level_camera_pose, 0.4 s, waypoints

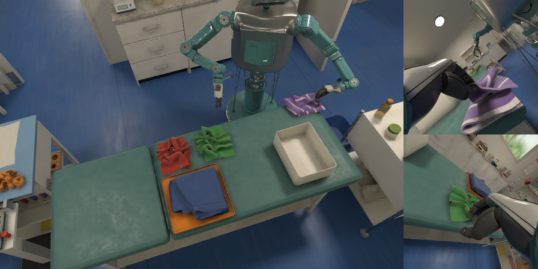R 19 1407 1148, -1 99 -10, -16 -10 -98, 27, tips 15 26 124, 21 68 125, 4 68 125. L 693 1487 1231, -63 76 -14, 74 64 18, 0, tips 17 -44 122, 19 -59 126, 4 -56 124. Base. Camera 2253, -6 84 54, 100 7 0
R505852537499599490484490402027t500500500i500500500m500500500 L673872558437576486574564518000t500500500i500500500m500500500 B500500500

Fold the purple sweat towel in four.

L675877553436576485574565517000t503475487i501524489m500508496
